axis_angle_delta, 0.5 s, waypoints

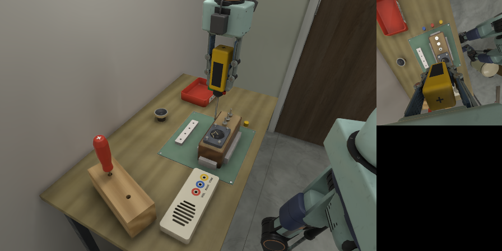R 370 -180 242, -1 0 -100, -94 34 1, 41. Camera 345 359 525, 15 -76 -64, -98 -21 2

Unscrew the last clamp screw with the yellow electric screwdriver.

position: 3.0 5.3 1.9; rotation: -0.01 0.00 -1.00 19.9; gripper: 2.8
